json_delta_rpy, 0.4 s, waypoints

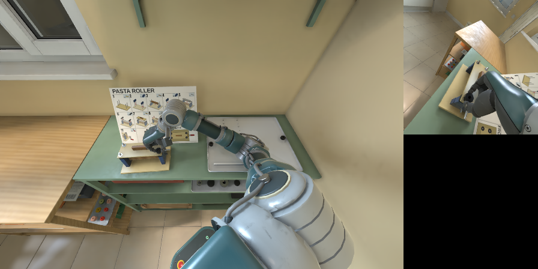R 483 -108 127, 0 -2 -100, 59 80 -2, 9, tips 16 30 124, 15 64 126, 7 45 62, -10 43 56, -22 42 51. Base. Head -39 50. Camera 113 -52 620, 50 -40 -77, -63 -78 0

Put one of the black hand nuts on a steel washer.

{"arm": {"position": {"x": -0.3, "y": 0.5, "z": 0.6}, "rotation": {"roll": 0.4, "pitch": -0.8, "yaw": -44.2}, "grip": 0.00, "thumb": {"thumb_x": 2.1, "thumb_y": 13.1, "thumb_z": -3.5}, "index": {"index_x": 2.3, "index_y": -14.7, "index_z": -4.3}, "middle": {"middle_x": 0.0, "middle_y": 0.1, "middle_z": 0.0}, "ring": {"ring_x": -0.2, "ring_y": 0.3, "ring_z": -0.2}, "little": {"little_x": 0.4, "little_y": -0.1, "little_z": 0.0}}, "base": {"forward": 0.0, "left": 0.1, "turn_left": 0.0}}
